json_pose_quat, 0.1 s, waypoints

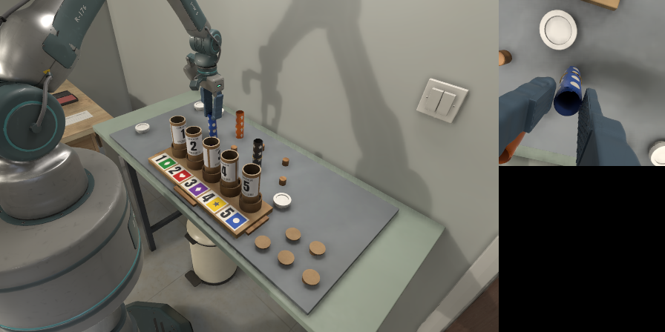R 499 354 112, -1 -1 -100, -31 95 0, 28. Base. Camera 191 -571 667, 35 69 -63, 90 -43 3
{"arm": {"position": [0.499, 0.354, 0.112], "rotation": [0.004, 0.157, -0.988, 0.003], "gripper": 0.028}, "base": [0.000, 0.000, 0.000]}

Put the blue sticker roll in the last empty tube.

{"arm": {"position": [0.499, 0.354, 0.127], "rotation": [0.006, 0.157, -0.988, 0.009], "gripper": 0.026}}
